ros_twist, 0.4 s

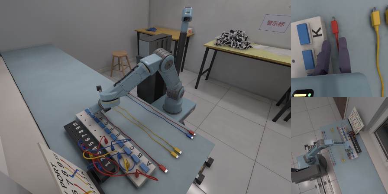R -105 -542 37, -68 0 -73, -1 100 1, 17. Base. Camera 478 -782 555, -55 58 -60, 72 70 2

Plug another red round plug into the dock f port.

twist: {linear: {x: -0.066, y: 0.001, z: -0.026}, angular: {x: -0.02, y: 0.00, z: -0.02}}
gripper: {position: 0.016}
cmd_vel: {linear: {x: 0.000, y: 0.000}, angular: {z: 0.000}}
